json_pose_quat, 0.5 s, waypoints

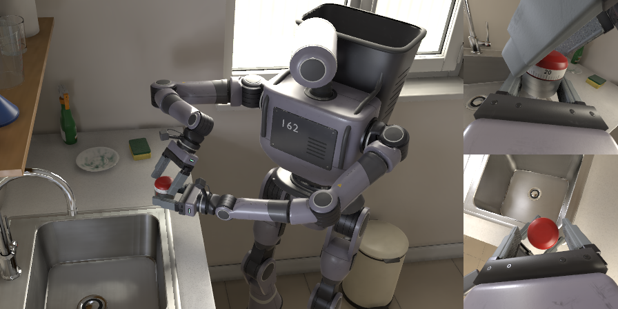R 495 -263 162, 58 -19 -79, -32 -95 0, 84. L 495 -276 115, 33 -94 -1, -94 -33 3, 65. Camera 1505 645 1229, -68 -45 -58, -58 81 4
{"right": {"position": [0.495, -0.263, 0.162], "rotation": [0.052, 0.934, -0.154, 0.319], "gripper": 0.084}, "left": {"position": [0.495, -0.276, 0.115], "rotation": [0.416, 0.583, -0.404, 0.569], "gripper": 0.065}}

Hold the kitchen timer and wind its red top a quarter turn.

{"right": {"position": [0.495, -0.261, 0.162], "rotation": [-0.010, 0.946, 0.029, 0.323]}, "left": {"rotation": [0.415, 0.583, -0.404, 0.570], "gripper": 0.055}}
